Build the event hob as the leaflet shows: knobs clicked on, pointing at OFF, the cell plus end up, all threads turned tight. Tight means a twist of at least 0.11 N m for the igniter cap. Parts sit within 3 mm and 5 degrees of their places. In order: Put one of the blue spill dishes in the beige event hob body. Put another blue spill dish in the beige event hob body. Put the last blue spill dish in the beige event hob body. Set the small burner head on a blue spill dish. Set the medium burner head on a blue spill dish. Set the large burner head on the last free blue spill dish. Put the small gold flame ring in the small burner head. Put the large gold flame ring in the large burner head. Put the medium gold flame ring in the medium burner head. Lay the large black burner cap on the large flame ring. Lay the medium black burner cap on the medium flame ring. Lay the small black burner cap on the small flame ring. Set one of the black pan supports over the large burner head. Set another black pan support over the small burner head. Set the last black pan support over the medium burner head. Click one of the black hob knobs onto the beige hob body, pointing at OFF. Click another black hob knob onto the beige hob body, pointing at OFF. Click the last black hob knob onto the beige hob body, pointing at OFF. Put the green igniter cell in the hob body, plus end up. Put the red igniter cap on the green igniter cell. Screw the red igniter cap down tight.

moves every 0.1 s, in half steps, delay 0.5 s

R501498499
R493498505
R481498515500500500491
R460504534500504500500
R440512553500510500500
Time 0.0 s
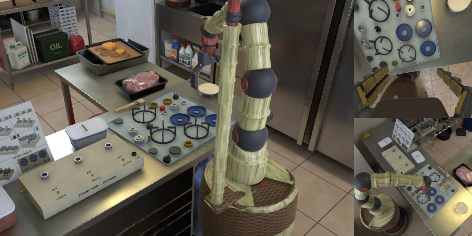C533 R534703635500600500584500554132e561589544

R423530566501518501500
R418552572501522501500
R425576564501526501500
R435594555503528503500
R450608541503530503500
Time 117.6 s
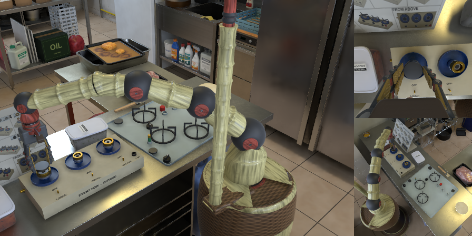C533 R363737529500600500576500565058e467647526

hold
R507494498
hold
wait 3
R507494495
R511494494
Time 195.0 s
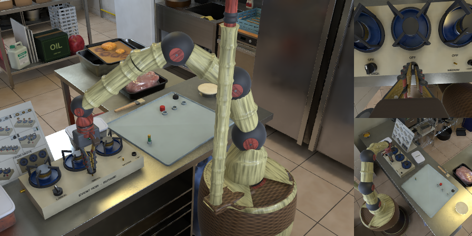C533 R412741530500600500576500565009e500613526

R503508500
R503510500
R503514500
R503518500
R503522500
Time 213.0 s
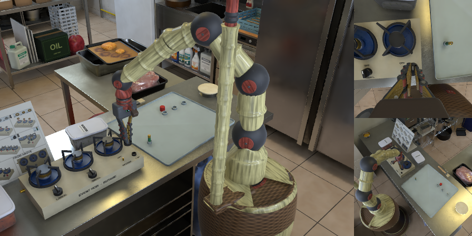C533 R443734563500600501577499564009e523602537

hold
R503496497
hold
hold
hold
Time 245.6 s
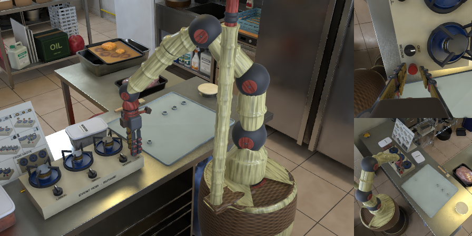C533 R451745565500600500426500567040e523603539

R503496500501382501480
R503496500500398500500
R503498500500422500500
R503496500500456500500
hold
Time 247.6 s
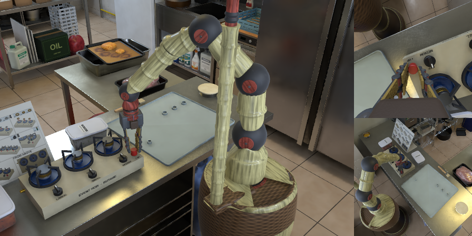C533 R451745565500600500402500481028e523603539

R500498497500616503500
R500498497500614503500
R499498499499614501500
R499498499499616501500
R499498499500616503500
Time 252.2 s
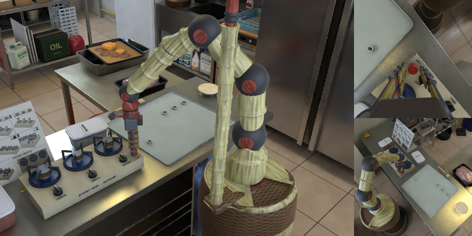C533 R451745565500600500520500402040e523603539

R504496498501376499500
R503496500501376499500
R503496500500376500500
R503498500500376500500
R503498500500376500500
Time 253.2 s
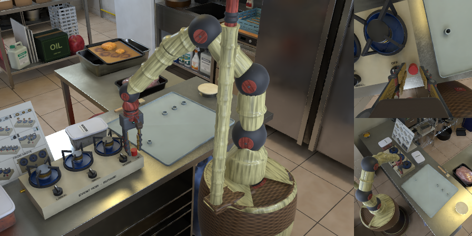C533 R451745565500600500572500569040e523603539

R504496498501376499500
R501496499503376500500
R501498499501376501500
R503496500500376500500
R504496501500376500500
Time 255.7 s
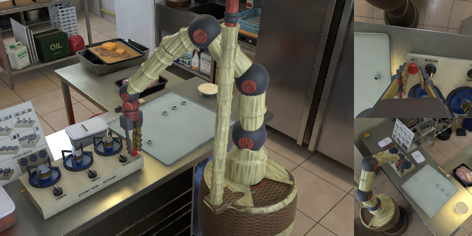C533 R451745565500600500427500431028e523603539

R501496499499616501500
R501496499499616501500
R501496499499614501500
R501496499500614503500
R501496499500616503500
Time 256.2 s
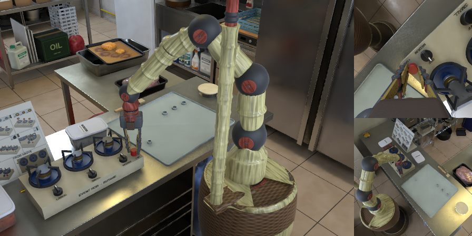C533 R451746565500600500402500520028e523603539

R500496500499616501500
R500496500499616501500
R500496500500616503500
R500496500500616503500
R500496500500616503500
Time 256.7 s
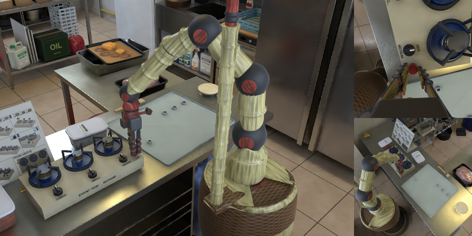C533 R451746565500600500464500593028e523603539

R500496500499616501500
R500496500499616501500
R500496500500616503500
R500496500501616501500
R501496501501616501500
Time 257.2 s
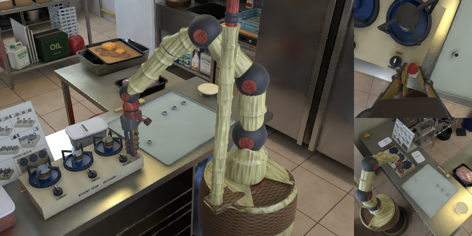C533 R451746565500600500560500580028e522603539

R501496501500616503500
R501496501500616503500
R501496501501614501500
R501496501501614501500
R501496501501616501500
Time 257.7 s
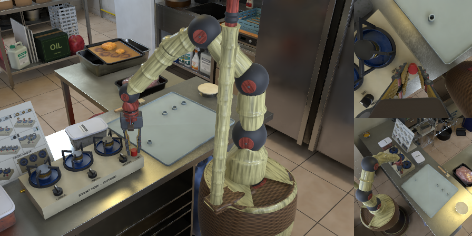C533 R451746565501600500600499492028e522603539

R501496501500614503500
R501494501501598501500
R503494500501576501500
R503494500500544500500
hold
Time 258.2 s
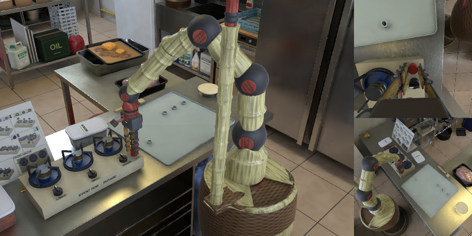C533 R451746565501600500546500411028e522603539

hold
R503494500501500501500
hold
hold
hold
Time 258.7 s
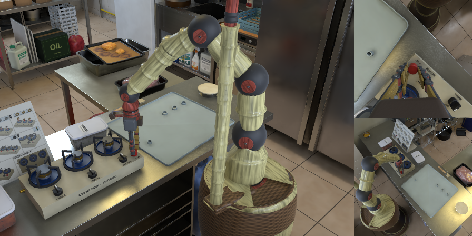C533 R451746565500600500492500400028e522603539

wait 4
R503492500500500500512
hold
hold
R503494500
hold
hold
hold
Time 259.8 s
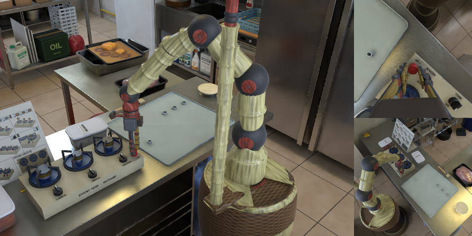C533 R451746565500600500492500400028e523603539

hold
R504496498500486500500
R503498500500460500500
R503498500500430500500
R503498500500404500500
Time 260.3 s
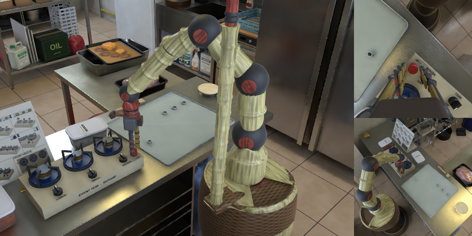C533 R451745565500600500492500400040e523603539

R503496500500390500500
R503496500501384501500
R503496500501384501500
R504496498500384500500
R504496498501384499500
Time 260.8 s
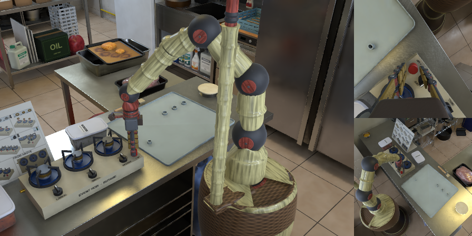C533 R451746565500600500526500403040e522603539

R503496500500384500500
R503498500500384500500
R503496500500384500500
R503496500501384499500
R503496500501384499500
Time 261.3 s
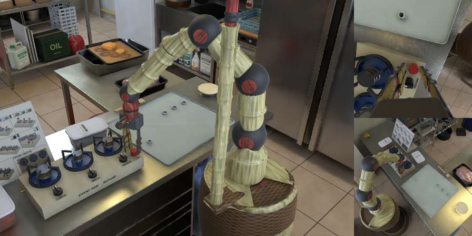C533 R451746565500600500595500470040e523603539

R503498500500384500500
R503498500500384500500
R503496500500384500500
R504496498500384500500
R501496499501384501500
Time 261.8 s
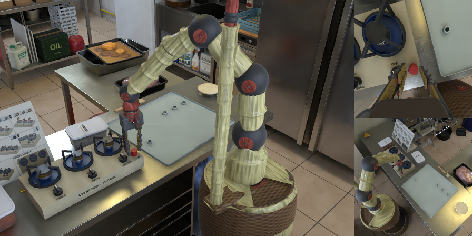C533 R451745565500600500576500565040e522603539

R503498500501384501500
R503496500500394500480
R504496498500412500500
R501496499500440500500
R504498498500470500500
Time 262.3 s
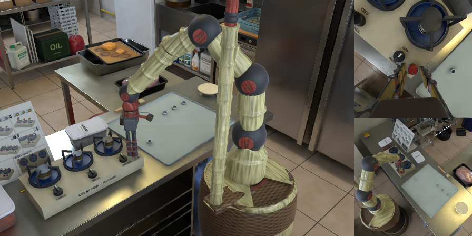C533 R451746565500600500485500599040e523603539

hold
R503496500
hold
hold
R501496501501500501500
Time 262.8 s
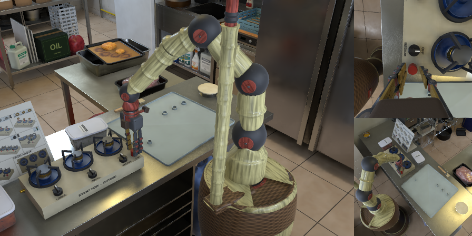C533 R451746565500600500422500562040e522603539

hold
hold
R501496501500526500500
R501496501500554500500
R503496500501582501500
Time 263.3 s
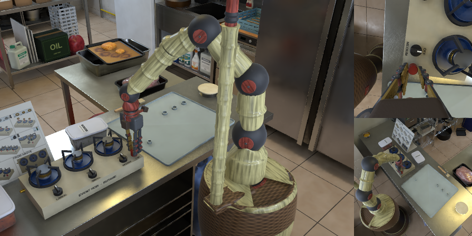C533 R451746565500600500421500561028e522603539

R503496500501598501500
R503496500500608500500
R503496500500610500500
R503496500500610500500
R503496500500606503500
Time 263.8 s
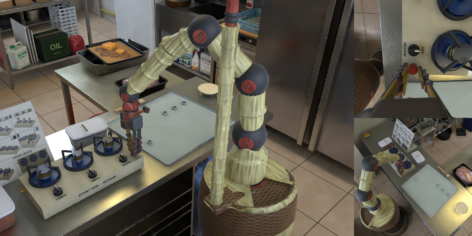C533 R451746565500600500437500578028e522603539

R503496500500592503500
R501496499500574500500
R501496499500556500500
R501496499500544500500
R501496499500546503500
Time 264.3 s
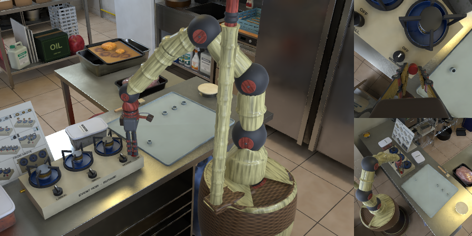C533 R451746565501600500525500597028e522603539

R501496499499554501500
R501496499500558500500
R501496499500556500500
R501496499500544503500
R503496500500482500500
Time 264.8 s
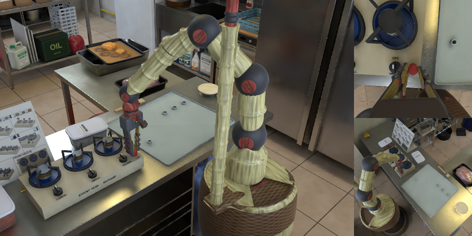C533 R451746565501600500573499569028e522603539

hold
hold
hold
hold
R503496500500508500500
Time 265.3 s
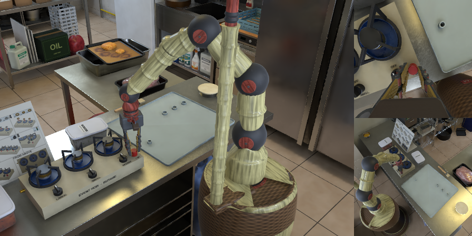C533 R451746565500600500595500533028e522603539

R503496500499518501500
R501496499499528501500
R501496499501532501500
R501496499501530501500
R501496499500526500500
R501496499499516501500
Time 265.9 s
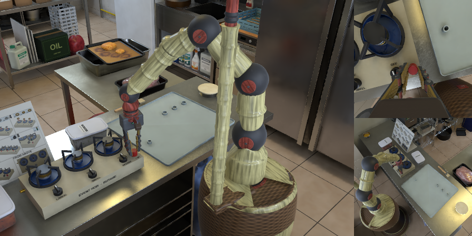C533 R451746565501600500590499544028e522603539

hold
hold
R501496499500502500513
hold
hold
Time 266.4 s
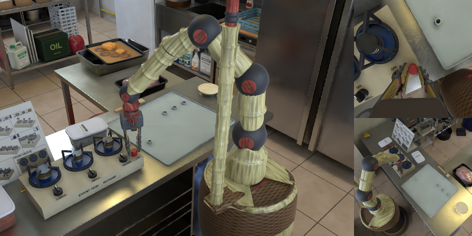C533 R451746565501600500597499523029e522603539

hold
hold
hold
hold
hold
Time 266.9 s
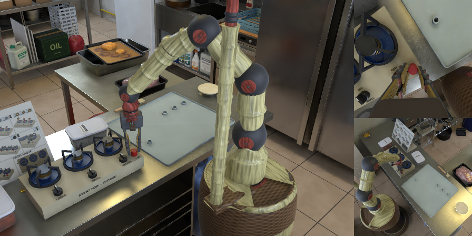C533 R451746565501600500598499521031e522603539

hold
R503496500
hold
R503498500
hold
hold
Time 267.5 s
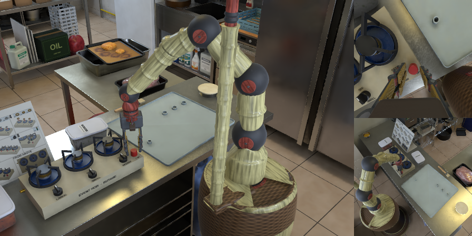C533 R451746565501600500598499521042e522603539

hold
R504478498
R504458498500500503529
R504424498
R507402498500500500500
R508380494
R513378485
R521392476
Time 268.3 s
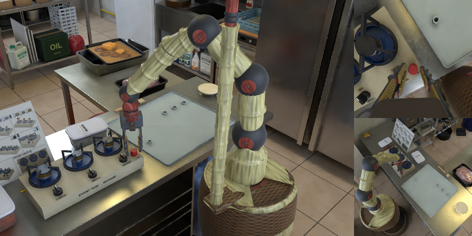C533 R451744565500600500598500521042e525602538

R528418469
R528452469
R523476475
R515494486
R507496495
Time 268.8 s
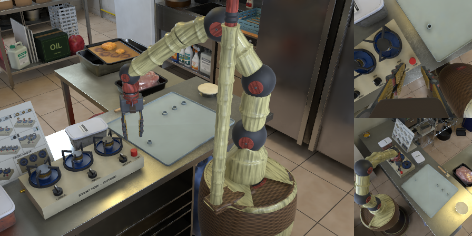C533 R453719563499600500598501521057e540593532

hold
hold
hold
hold
hold
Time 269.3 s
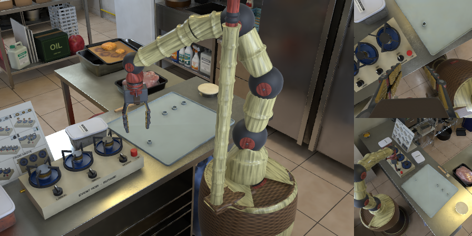C533 R458710558500600500598500521071e546591529

hold
hold
hold
hold
hold
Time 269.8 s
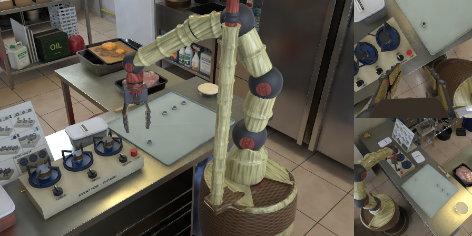C533 R458710558500600500598500521071e546591529

hold
hold
hold
hold
hold
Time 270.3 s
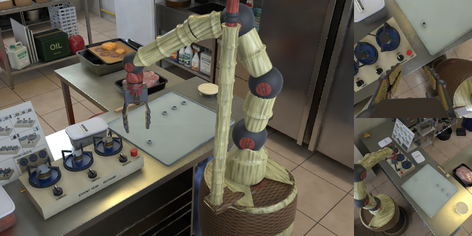C533 R458710558500600500598500521071e546591529

done
